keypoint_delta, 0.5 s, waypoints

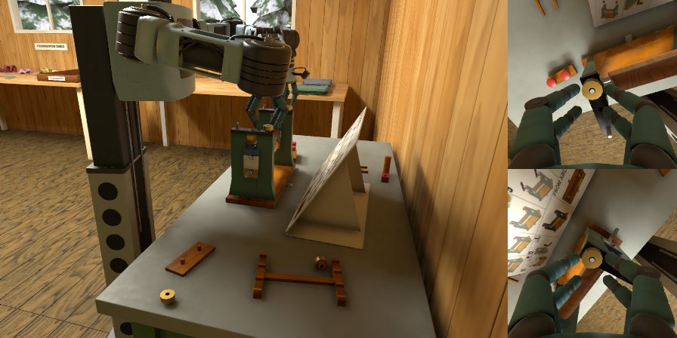R 36 238 987, 0 100 0, -97 0 -26, 34, tips 19 -25 131, 19 25 131, -19 24 131, -19 -24 131. L 109 240 1268, 0 100 0, -59 0 -81, 33, tips 18 24 131, 19 -25 131, -19 -24 131, -19 24 131. Base. Camera 481, 0 36 93, 100 -1 0

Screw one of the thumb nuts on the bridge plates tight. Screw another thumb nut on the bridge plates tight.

R487500483451500536547500465t500500500i500500500m500500500r500499500 L499500479558501502443501497t500500500i500500500m500500500r500500500 B500500500
